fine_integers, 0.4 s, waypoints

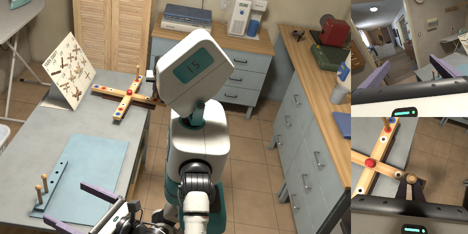R 207 -598 119, 2 -39 -92, -100 -5 0, 13. L 417 404 406, 90 -43 -7, -44 -89 -10, 128. Base. Camera 223 953 1151, -7 -79 -61, -99 -1 13
20700,-59763,11872,20577,-19497,4210,1305,41669,40422,40573,20570,-5775,19612,12800,0,0,0

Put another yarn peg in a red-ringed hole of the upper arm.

20620,-59704,10975,20580,-19506,4217,6,41666,40427,40569,20570,-5774,19612,12800,0,3,-3
